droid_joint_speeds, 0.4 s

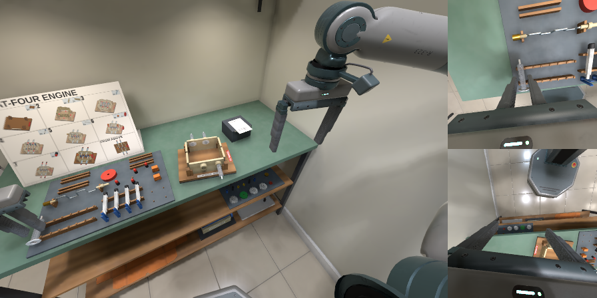R joints 119 60 -95 129 -66 97 -111, 431 -295 273, 0 0 -100, 0 100 0, 128. L joints 83 81 -90 115 86 -84 -133, 466 496 55, 0 0 -100, 22 -98 0, 29. Torso joints 648. Base. Head -13 43. Camera 135 -18 578, 71 -17 -68, -23 -97 0

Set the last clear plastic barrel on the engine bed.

[0.00, 0.00, 0.00, 0.00, 0.00, 0.00, 0.00, 0.00, -0.04, -0.01, -0.02, -0.01, -0.03, 0.05, 0.01, 0.78, 0.000, 0.000, 0.000, 0.000, 0.00, 0.00]
